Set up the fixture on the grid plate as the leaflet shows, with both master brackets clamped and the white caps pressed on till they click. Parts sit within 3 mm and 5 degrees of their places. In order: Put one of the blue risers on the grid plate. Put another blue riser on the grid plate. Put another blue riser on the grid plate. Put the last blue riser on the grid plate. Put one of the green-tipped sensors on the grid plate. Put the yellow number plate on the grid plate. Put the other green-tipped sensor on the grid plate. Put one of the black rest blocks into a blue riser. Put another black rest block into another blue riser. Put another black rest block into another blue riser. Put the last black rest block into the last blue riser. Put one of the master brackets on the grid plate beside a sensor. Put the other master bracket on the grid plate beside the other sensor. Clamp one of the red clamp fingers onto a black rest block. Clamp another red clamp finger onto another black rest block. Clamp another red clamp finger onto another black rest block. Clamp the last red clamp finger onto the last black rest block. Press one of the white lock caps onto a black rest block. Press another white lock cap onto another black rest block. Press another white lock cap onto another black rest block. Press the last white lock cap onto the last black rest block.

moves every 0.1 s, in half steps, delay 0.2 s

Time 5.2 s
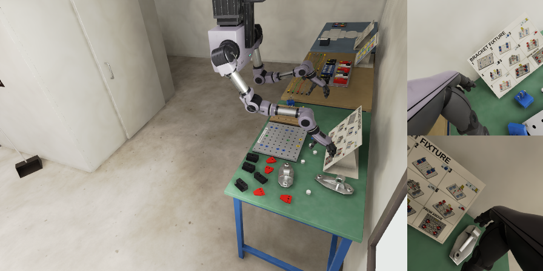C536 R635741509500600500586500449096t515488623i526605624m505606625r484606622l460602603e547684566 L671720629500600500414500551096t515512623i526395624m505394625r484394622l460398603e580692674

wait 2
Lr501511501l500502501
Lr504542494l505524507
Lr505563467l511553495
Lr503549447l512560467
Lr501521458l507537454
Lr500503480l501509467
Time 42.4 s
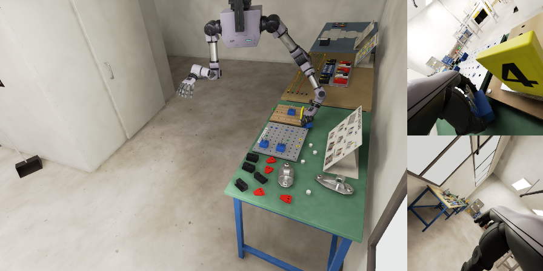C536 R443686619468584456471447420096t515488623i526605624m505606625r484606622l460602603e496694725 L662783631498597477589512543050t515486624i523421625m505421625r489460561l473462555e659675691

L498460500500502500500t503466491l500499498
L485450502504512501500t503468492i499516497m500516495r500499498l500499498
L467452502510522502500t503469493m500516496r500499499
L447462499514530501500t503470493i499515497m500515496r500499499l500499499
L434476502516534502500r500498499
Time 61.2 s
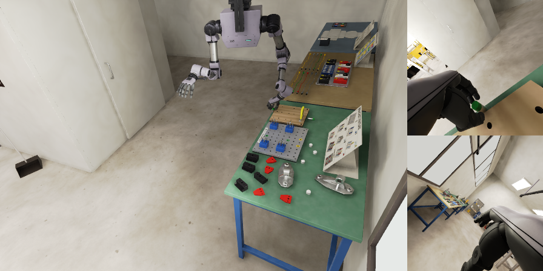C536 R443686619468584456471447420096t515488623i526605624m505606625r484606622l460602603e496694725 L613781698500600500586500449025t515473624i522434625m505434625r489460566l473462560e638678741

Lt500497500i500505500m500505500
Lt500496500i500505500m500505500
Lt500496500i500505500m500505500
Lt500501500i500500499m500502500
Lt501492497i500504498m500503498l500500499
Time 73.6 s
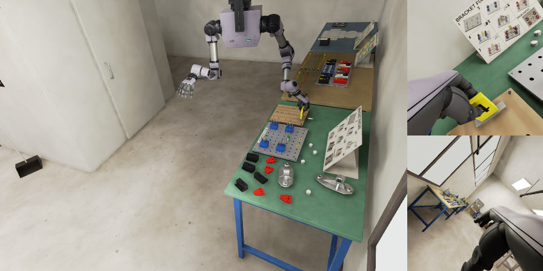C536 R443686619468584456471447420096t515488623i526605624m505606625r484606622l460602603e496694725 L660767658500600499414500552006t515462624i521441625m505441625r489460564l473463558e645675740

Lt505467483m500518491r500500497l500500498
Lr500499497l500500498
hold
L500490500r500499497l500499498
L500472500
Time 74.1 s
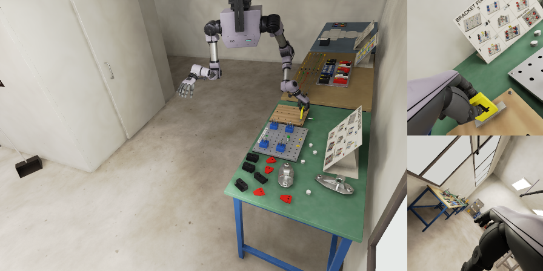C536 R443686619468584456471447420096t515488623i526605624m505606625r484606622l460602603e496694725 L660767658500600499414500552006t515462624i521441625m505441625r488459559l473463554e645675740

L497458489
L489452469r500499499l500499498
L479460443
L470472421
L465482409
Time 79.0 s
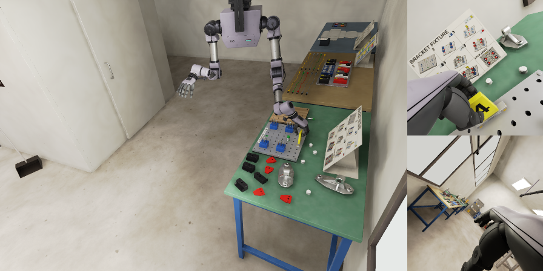C536 R443686619468584456471447420096t515488623i526605624m505606625r484606622l460602603e496694725 L632768583503600498415503552027t515474624i522431625m505432625r489460561l473462556e609689672

hold
Lr500500501
Lt500499500
hold
L500498500
L500482500
L500466500
L500458500
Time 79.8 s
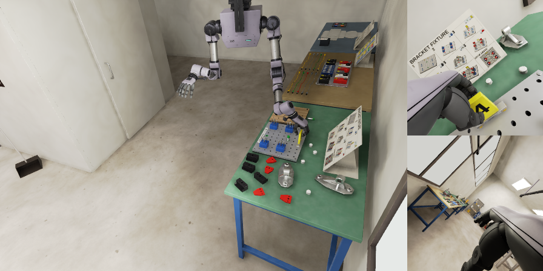C536 R443686619468584456471447420096t515488623i526605624m505606625r484606622l460602603e496694725 L632767583503600498415503552026t515474624i522432625m505432625r489460566l473462559e610689672

L502462500
L500476500
hold
hold
L500500500
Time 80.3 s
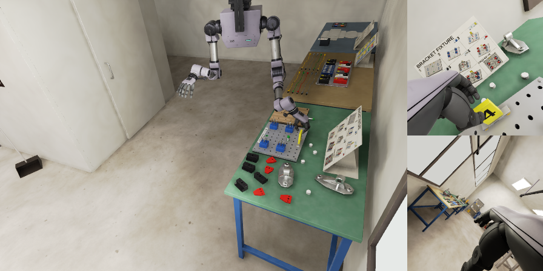C536 R443686619468584456471447420096t515488623i526605624m505606625r484606622l460602603e496694725 L632759583503600498415504552026t515473624i522432625m505432625r489460566l473462559e611690676

hold
Lt500504501i500495502m500504498
Lt500516502i502483503m500516486
Lt500529501i503471501m500521469
Lt500532498i503471497m500518459
Lt501523496i502481496m500507466
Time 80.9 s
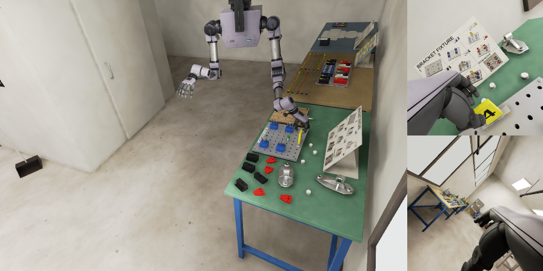C536 R443686619468584456471447420096t515488623i526605624m505606625r484606622l460602603e496694725 L632758583503600498415503552036t515483626i523420628m505444616r489460566l473462559e611690676

Lm500502484
Lm500501494
Lt500502500m500500497
hold
hold
hold
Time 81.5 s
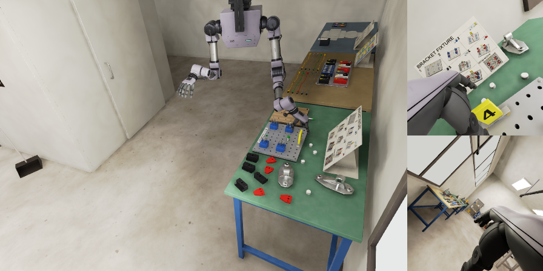C536 R443686619468584456471447420096t515488623i526605624m505606625r484606622l460602603e496694725 L632758583503600498415503552069t515512623i525399626m505457576r489460566l473462559e611690676

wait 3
L501490504498508501500t500494502i500499500
L501480511497516503500t500490502i500503500
L502478523494522507500t499488501i499506500
L500478533494526509500t499489500i499509500
L503482548493530511500t500491499i499509499
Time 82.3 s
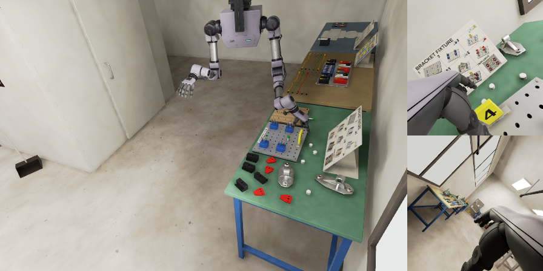C536 R443686619468584456471447420096t515488623i526605624m505606625r484606622l460602603e496694725 L632756584502600497418503557064t515507624i525400626m505456574r489460566l473462559e614691679

L501486554493534513500t500491500i499510500
L503490556493534513500t500490500i499510500
L501492556495534513500t500489500i499510500
L502496558494536515500t500490500i499511500
L502498558496538516500t500491500i499511500
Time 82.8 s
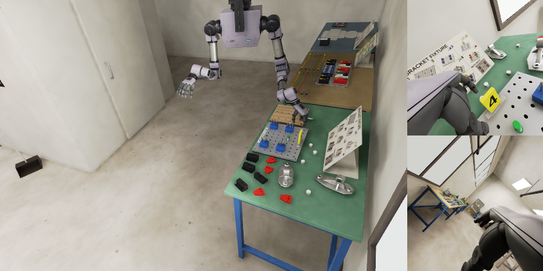C536 R443686619468584456471447420096t515488623i526605624m505606625r484606622l460602603e496694725 L631752596491599492436501577040t515491625i524415626m505456574r489460566l473462559e627692700

L503500556498536516500t500493500i500505500
L503500554498534516500t500499500i500505500
L503500556498536516500t500498500
L503502556501536515500t500498499i499505499
L503502556501536515500t501487498i499513497m500500498r500500498l500500499
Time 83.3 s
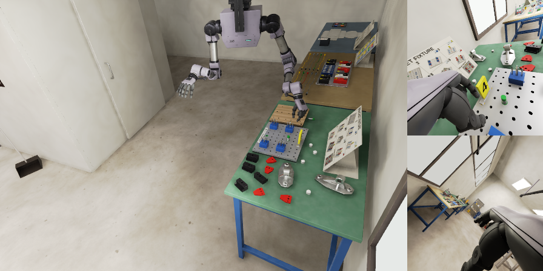C536 R443686619468584456471447420096t515488623i526605624m505606625r484606622l460602603e496694725 L631751611475597494465497594021t515478625i523428626m505456574r489460566l473462559e645683716

L503504556502536515500t500498500i500499500m500501500r500501500l500500501
L503504554504536516500i501496501m500500501l500500501
L502504550504534516500m500500501r500500501
L503506546505530514500
L503508540503526511500t500501500
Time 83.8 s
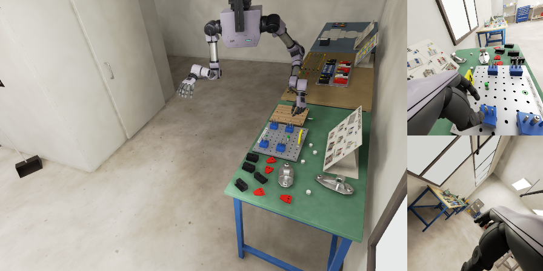C536 R443686619468584456471447420096t515488623i526605624m505606625r484606622l460602603e496694725 L631752626463593505498494600014t515474624i522433625m505457574r489461566l473462560e662671721

L503510530504522507500
L503510519503516505500
L502506509503508505500
hold
hold
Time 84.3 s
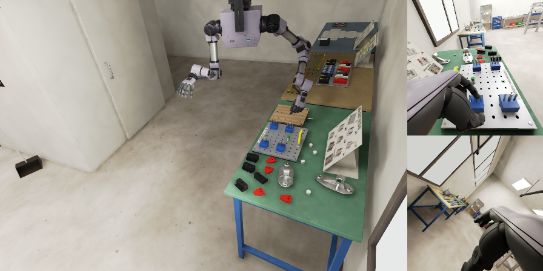C536 R443686619468584456471447420096t515488623i526605624m505606625r484606622l460602603e496694725 L631753636458589516521492598017t515476624i522431626m505457574r489460566l473462560e670663718

hold
B502503503
B506513512
B511527524
L505498497 B515541536
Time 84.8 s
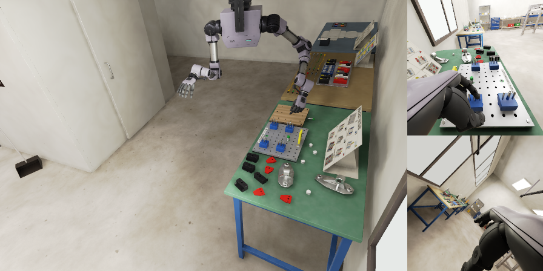C536 R444686618468584456471447420096t515488623i526605624m505606625r484606622l460602603e496694725 L632754637457588517521491597017t515476624i522431626m505457574r489460566l473462560e671662717

B517550543
B519555548
B519555548
B519553547
B516545540
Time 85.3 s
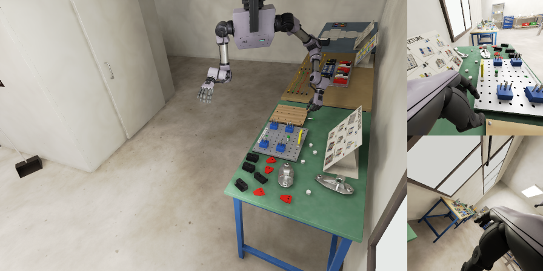C536 R483686589475584452483447417096t515488623i526605624m505606625r484606622l460602603e516694704 L665754635455588511507491599017t515476624i522431626m505457574r489460566l473462560e690662720

B512532529
B507518517
hold
hold
hold
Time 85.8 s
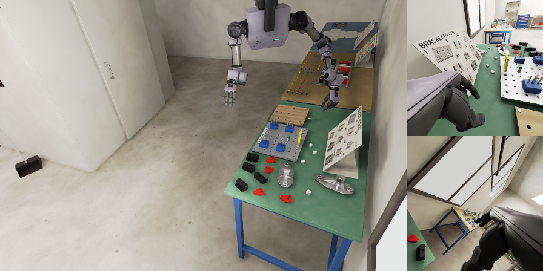C536 R515686571481584449493447415096t515488623i526605624m505606625r484606622l460602603e538694687 L692753637454588505495491600017t515476624i522431626m505457574r489460566l473462560e709662725

hold
hold
hold
L495500519501506502500
L488502540501514504500
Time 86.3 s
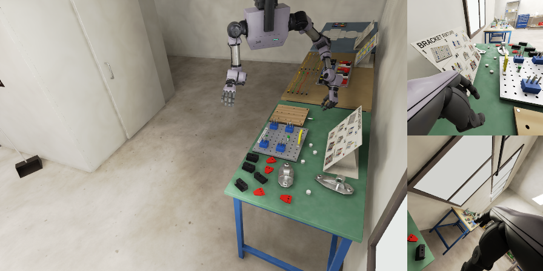C536 R514686572481584449493447415096t515488623i526605624m505606625r484606622l460602603e537694688 L690754637454588506495491600017t515476624i522431626m505457574r489460566l473462560e708662725

L483512560502520509500
L482526566503524511500
L487558554505528512500
L491586537505532512500
L490590516503530511500
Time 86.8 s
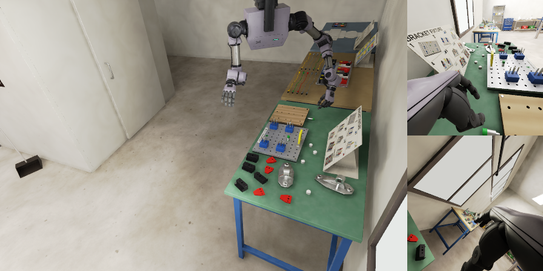C536 R514686572481584449493447415096t515488623i526605624m505606625r484606622l460602603e537694687 L687758650450585515512489599017t515476624i522431626m505457574r489460566l473462560e711659726

L494578507504526509500
L498564501505520505500
L499548498505514503500
L499526498504508501500
L500510500502504500500
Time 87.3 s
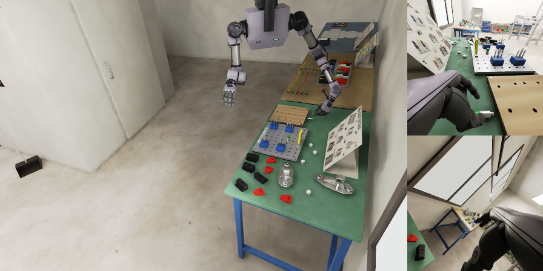C536 R514686571480584449493447415096t515488623i526605624m505606625r484606622l460602603e538694687 L685778654448580529534488593017t515476624i522431626m505457574r489460566l473462560e698677712

hold
hold
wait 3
L500500502
hold
hold
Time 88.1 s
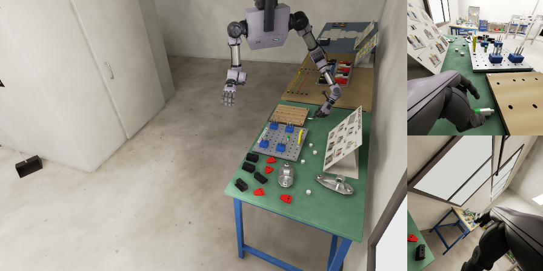C536 R514686572481584449493447415096t515488623i526605624m505606625r484606622l460602603e537694687 L685780654448580532537487592017t515476624i522431626m505457574r489460566l473462560e695680707

hold
L500520500497500495500
L500538500494498490500
L498544500496498493500
L502538499497500495500
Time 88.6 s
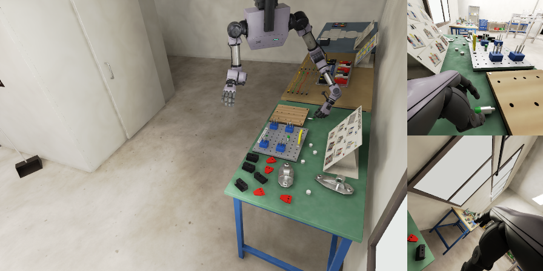C536 R514686572481584449493447415096t515488623i526605624m505606625r484606622l460602603e537694687 L685783654450581531537488592017t515476624i522431626m505457574r489460566l473462560e695680706

L500522498
L500508500
hold
hold
Lt500498500i500502500
